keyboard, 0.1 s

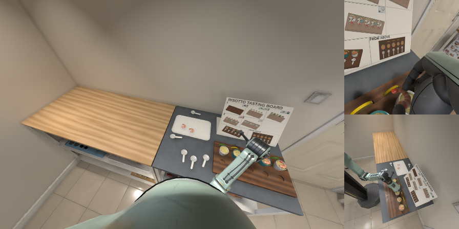R 481 695 325, -5 98 17, 97 1 23, 18, tips 22 30 129, 23 81 131, 8 54 76, -13 51 68. Base. Camera 787, 0 73 68, 100 0 0

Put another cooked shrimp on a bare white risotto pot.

> d8 f5 s7 x15
